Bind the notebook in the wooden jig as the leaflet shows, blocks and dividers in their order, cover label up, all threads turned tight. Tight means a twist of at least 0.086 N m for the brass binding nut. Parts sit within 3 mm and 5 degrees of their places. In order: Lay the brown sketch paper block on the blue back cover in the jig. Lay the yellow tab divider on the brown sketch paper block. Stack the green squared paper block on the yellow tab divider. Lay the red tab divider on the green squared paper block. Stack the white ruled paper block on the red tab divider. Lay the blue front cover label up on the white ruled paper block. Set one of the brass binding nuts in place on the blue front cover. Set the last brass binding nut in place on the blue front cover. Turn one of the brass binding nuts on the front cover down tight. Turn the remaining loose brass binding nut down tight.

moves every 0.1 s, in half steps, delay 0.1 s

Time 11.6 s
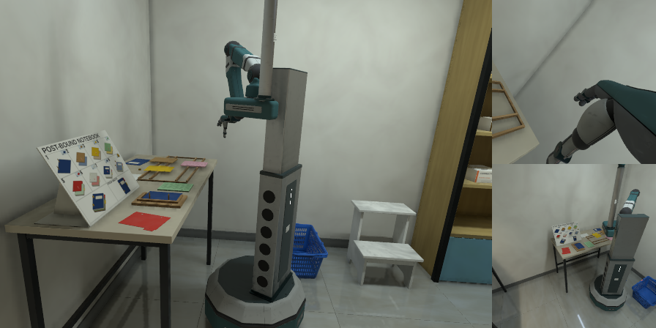C514 R466560705475588541462452579096t515488623i521606624m504606625e479444688

hold
Rt500499499i500502499
Rt500492497i500509496m500505498
Rt499485492i500518489m500514492
Rt501480487i500521486m500516489
Rt502482486i500515488m500515488
Rt499490491i500510491m500509492
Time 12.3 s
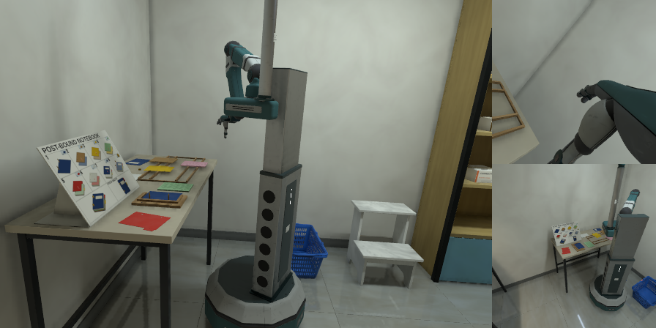C514 R466560705475588541462452579096t515471614i521623614m504620617e479444688

Rt499496495i500505495m500508493
hold
Rt500501500i500499501m500501500
R492500501500498502500t500508507i500487510m500489509
R478500504498496504500t500512510
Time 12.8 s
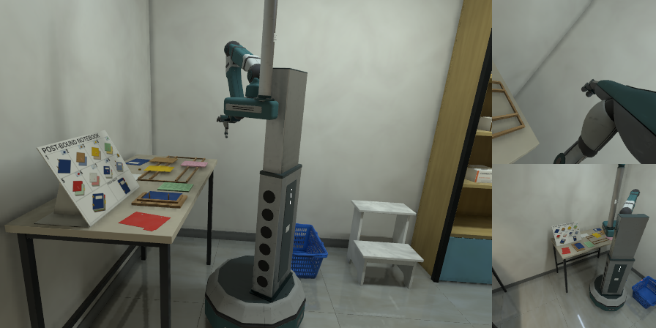C514 R466560705475588541462452579096t515465607i521629608m504629610e479444688

R455500507497494508500t500511509i500487510m500488509
R431500509495490512500t500508505i500492506m500490507
R405500509493486513500t500505502m500495503
R385496505491484515500t500504502i500495503m500495503
R376494496491484517500t500504502i500497501
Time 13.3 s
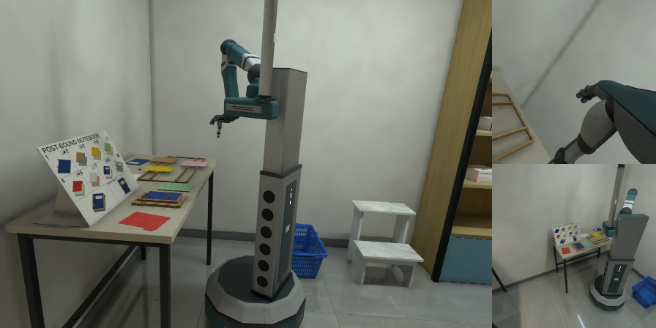C514 R448561707465587535460452578096t515478618i521613621m504613622e470442681

R377492488489484517500t500502502i500497501m500499501
R377490478487484515500t500502500i500493502m500496501
R376486468485484515500t500496498i500501500m500499500
R379484458485484513500t500503501i500499500
R382482451485484511500t500502501i500503499m500502500
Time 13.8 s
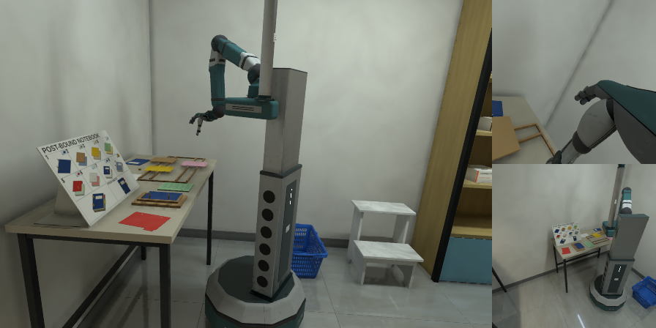C514 R416558702449584519455455578096t515480619i521609623m504609623e459439669

R388482443485484511500
R393480435483484511500
R395480428481484509500
R400480422481486507500
R406480414482486505500
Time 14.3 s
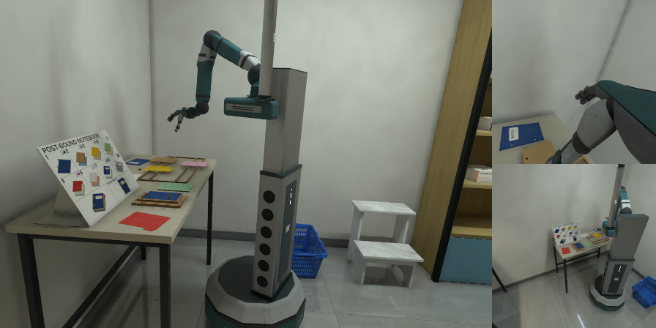C514 R388553685441581499448463577096t515484620i521610622m504611623e451437656

R413478409482486505500
R421478404482486503500
R426478398482486501500
R432478394482486501500
R438478391482486499500
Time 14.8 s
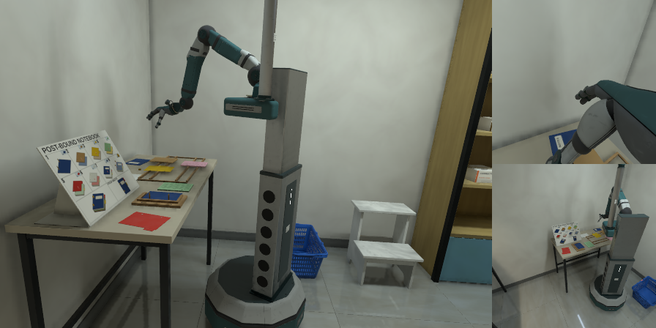C514 R367548661441578478439474575096t515484620i521610622m504611623e447434641

R445478385482486499500
R451478382482486497500
R461482389482488495500
R470484399484490495500
R478488422488492497500
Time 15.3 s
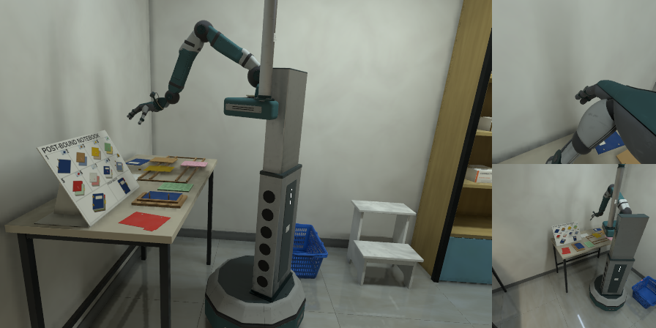C514 R354543632446574460431488571096t515484620i521610622m504611623e445432628

R486492445492494497500
R492494469
R497496486
hold
hold
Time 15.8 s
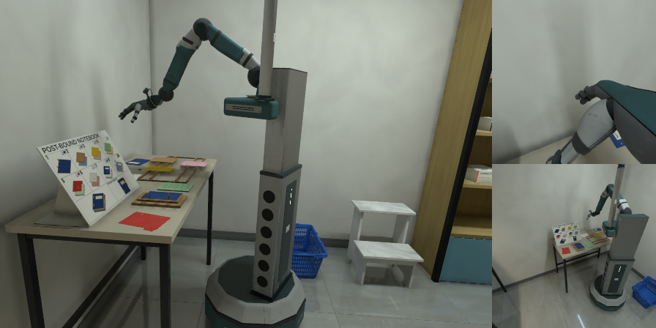C514 R352541621449573455428492569096t515484620i521610622m504611623e445431624

hold
B500500498
B500500492
B500500483
B500500473
R500500504 B500500465
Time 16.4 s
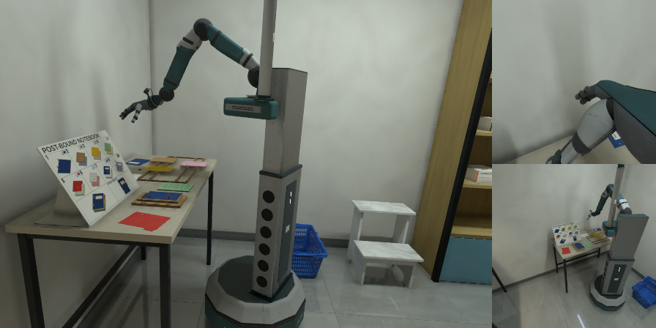C514 R352541627448573456430492571096t515484620i521610622m504611623e446431628

B500500457
R502500502 B500500450
B500500443
B500500437
R500500502 B500500431
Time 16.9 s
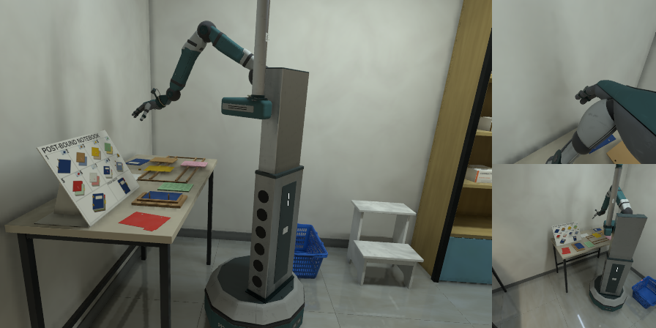C514 R357541657441573466444492582096t515484620i521610622m504611623e450431643

B500500426
B500500422
R501498502 B500500418
B500500415
B500500414
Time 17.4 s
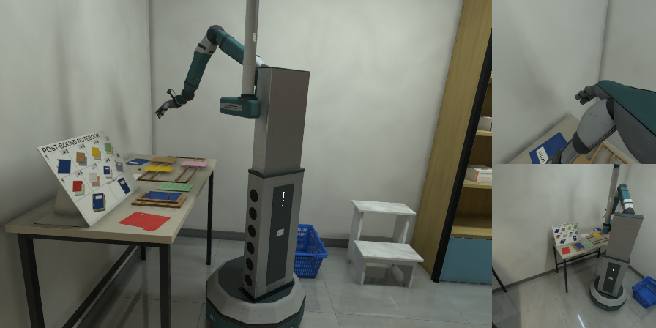C514 R376541703434573484468492595096t515484620i521610622m504611623e462431664

B500500413
B500500413
B500500415
B500500417
B500500419
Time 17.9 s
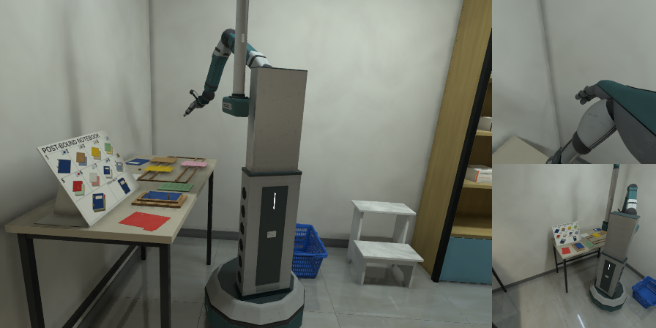C514 R411541745432573505499492600096t515484620i521610622m504611623e481431681

B500500423
B500500427
B500500434
R501500498 B500500439
B500500446
